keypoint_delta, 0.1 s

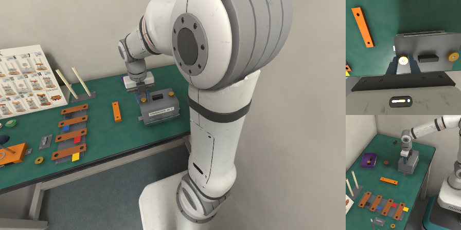R -132 432 452, 0 100 0, 94 0 35, 31. Camera 555, 0 77 64, 100 0 0

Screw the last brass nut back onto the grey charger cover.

R500500500528500515472500485
